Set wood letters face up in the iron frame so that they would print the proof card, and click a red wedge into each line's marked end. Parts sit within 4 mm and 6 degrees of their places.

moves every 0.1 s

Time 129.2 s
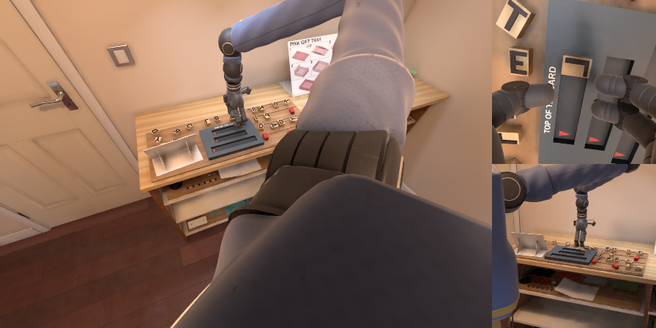C551 R485659447500600501548501412039t500469659i515530660m485530660e576523410 E441551

R467491488500481499500e458469508
R466497487500480500500e458477507
R462499485500478500500e456483507
R453498483500473501500e447480506
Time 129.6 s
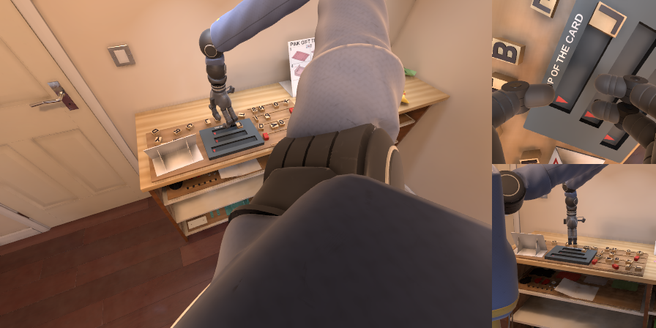C551 R469658442501600501573500432039t500469659i515530660m485530660e557510413 E441551

R445498480499469501500e439480505
R441498478499466500500e435483503
R438498477500465500500
R437499477500464501500
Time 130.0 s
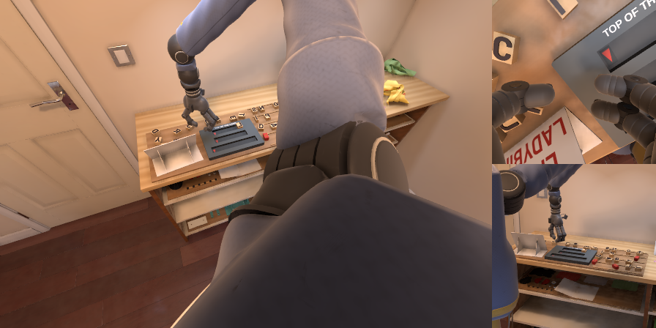C551 R444659433502600501597499476039t500469659i515530660m485530660e528501414 E441551

R438501477500464501500
R441504479500466501500
R449507481500471501500
R463509486500479501500
